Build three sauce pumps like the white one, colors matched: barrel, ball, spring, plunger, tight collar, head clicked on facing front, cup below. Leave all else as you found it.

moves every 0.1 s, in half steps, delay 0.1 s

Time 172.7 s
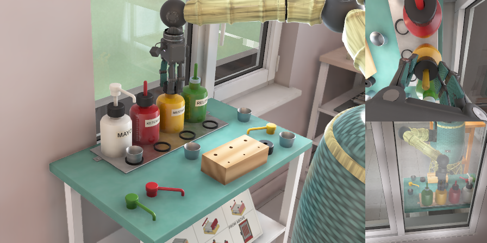C527 R500646600500600500467500594049e617575576

R500506500500604500500
R500506500498604500500
R500506502498606500500e494472483
R500506502498604500500
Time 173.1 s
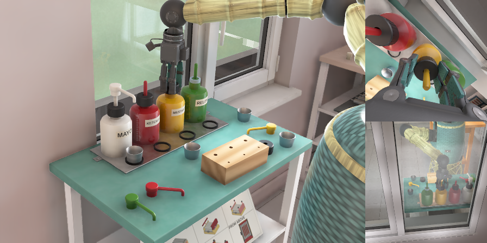C527 R500646600500600500542500591049e615568572

R502508502498604502500e492472483
R502508502500606502500e492474483
R502508502498606500500e489474481
R502508502498604500500e487472480
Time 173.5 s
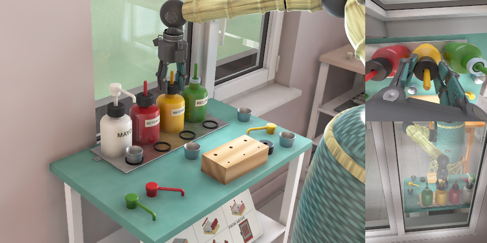C527 R499646600500600500593500536049e613562568

R502508502500604500500e487470478
R502508502500604500500e484470474
R502508502500606500500e482468470
R502508502500606500500e480468471
